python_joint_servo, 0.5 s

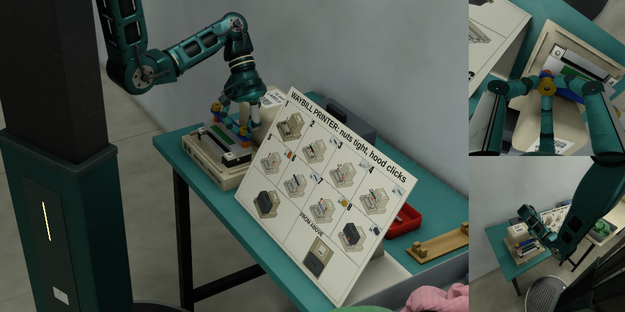R joints 17 -2 105 -41 -106 -91, 325 -146 134, 1 0 -100, 44 90 0, 24, tips 0 -20 152, 18 10 152, -18 11 152. Torso joints 828. Base. Camera -841 -956 994, 68 49 -55, 59 -81 0
arm.servo_j([0.291, -0.034, 1.830, -0.719, -1.842, -1.586])
arm.gripper.move(0.024)
arm.move_thumb(0.000, -0.020, 0.152)
arm.move_index(0.018, 0.010, 0.152)
arm.move_middle(-0.018, 0.011, 0.152)
torso.move(0.828)
base.move(0.000, 0.000, 0.000)

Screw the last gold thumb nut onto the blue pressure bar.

arm.servo_j([0.311, -0.150, 1.944, -0.621, -1.467, -2.057])
arm.gripper.move(0.031)
arm.move_thumb(0.000, -0.023, 0.152)
arm.move_index(0.021, 0.012, 0.153)
arm.move_middle(-0.021, 0.012, 0.152)
